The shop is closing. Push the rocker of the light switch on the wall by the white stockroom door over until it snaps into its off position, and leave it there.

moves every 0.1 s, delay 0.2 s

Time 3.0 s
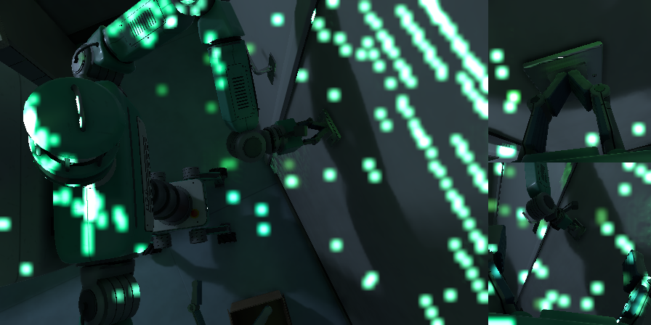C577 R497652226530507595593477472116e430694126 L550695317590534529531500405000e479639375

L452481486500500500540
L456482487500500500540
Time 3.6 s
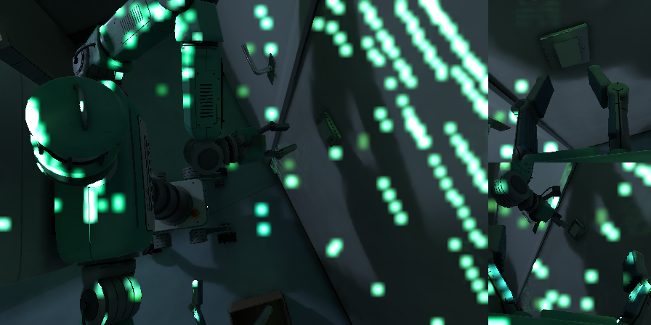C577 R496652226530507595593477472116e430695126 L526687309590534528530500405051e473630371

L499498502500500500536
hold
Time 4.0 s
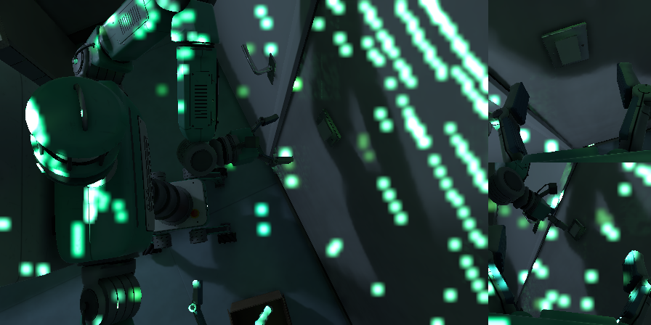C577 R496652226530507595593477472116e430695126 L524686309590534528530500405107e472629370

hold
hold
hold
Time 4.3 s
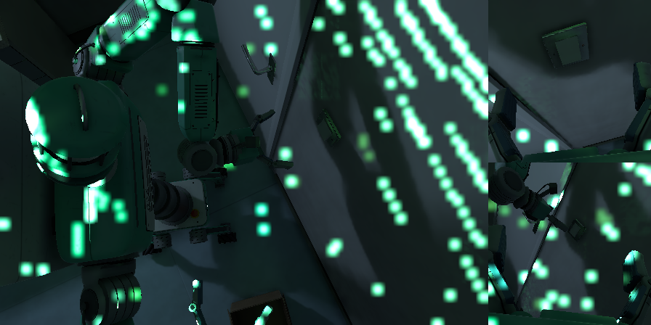C577 R496652227530507595593477472116e430695126 L524686309590534528530500405116e472629370

hold
L498498501
L497497501
hold
L498498502
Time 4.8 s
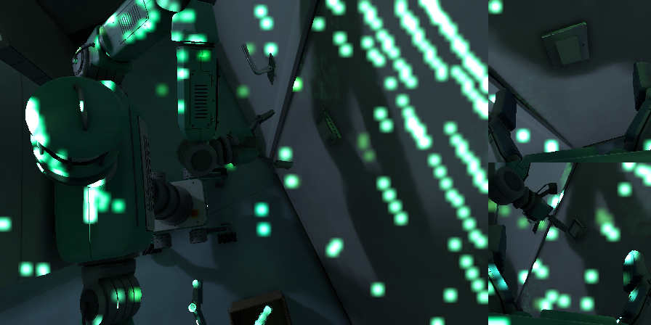C577 R496652227530507595593477472116e430695126 L524686309590534528530500405116e472629370

hold
hold
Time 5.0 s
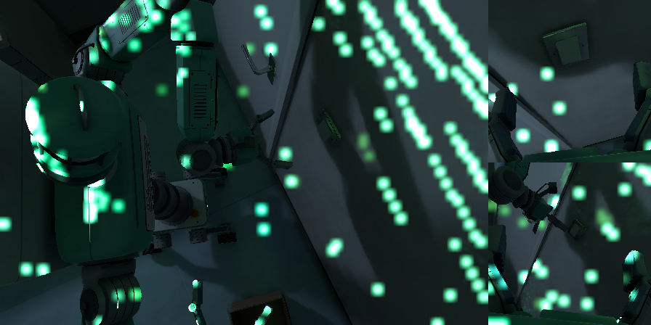C577 R496652227530507595593477472116e430695126 L523686309590534528530500405116e472629370

hold
hold
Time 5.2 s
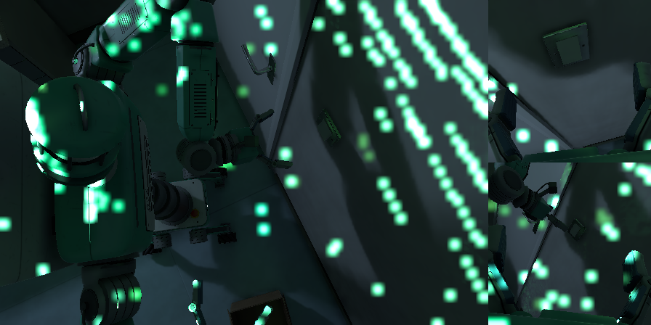C577 R496652227530507595593477472116e430695126 L523686309590534528530500405116e472629370

hold
hold
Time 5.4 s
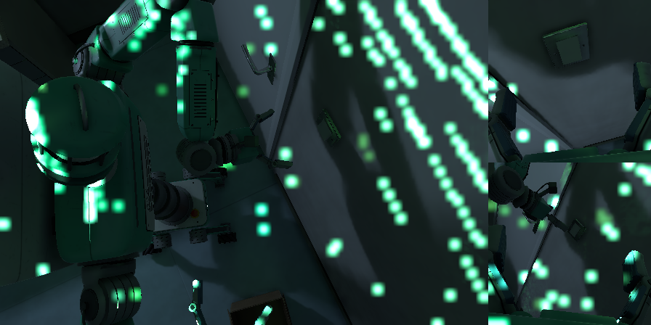C577 R496652227530507595593477472116e430695126 L523686309590534528530500405116e472629370

hold
hold
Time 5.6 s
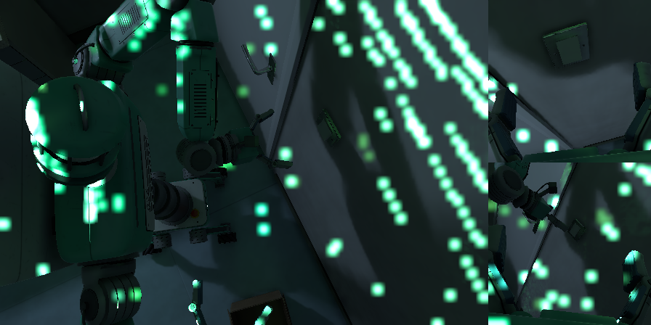C577 R496652227530507595593477472116e430695126 L523686309590534528530500405116e472629370

hold
hold
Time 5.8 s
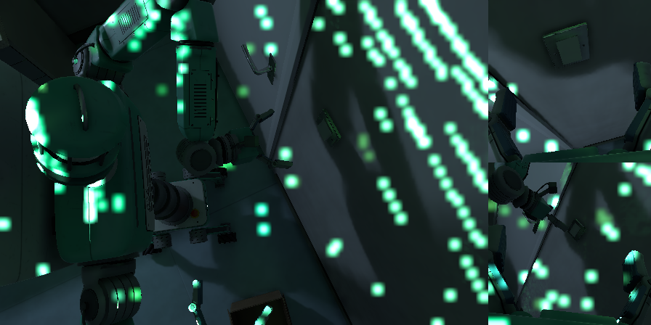C577 R496652227530507595593477472116e430695126 L523686309590534528530500405116e472629370

done
